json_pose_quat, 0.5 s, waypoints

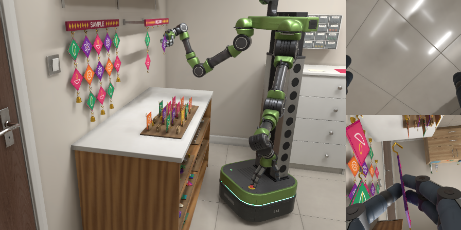R 596 -415 1211, 52 73 -44, -81 58 0, 0, tips 0 -8 145, 12 6 147, -12 7 146. L 442 593 634, 0 0 -100, -100 0 0, 126, tips 0 75 145, 12 -74 147, -12 -74 147. Base. Camera 1370 1629 1423, -36 -88 -32, -93 37 1
{"right": {"position": [0.596, -0.415, 1.211], "rotation": [0.472, -0.389, 0.753, 0.243], "gripper": 0.000, "thumb": [0.000, -0.008, 0.145], "index": [0.012, 0.006, 0.147], "middle": [-0.012, 0.007, 0.146]}, "left": {"position": [0.442, 0.593, 0.634], "rotation": [0.001, 0.707, -0.707, 0.000], "gripper": 0.126, "thumb": [0.000, 0.075, 0.145], "index": [0.012, -0.074, 0.147], "middle": [-0.012, -0.074, 0.147]}, "base": [0.000, 0.000, 0.000]}

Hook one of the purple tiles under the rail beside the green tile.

{"right": {"position": [0.615, -0.502, 1.248], "rotation": [0.534, -0.365, 0.709, 0.280], "thumb": [0.000, 0.004, 0.139], "index": [0.012, -0.005, 0.142], "middle": [-0.012, 0.000, 0.143]}}
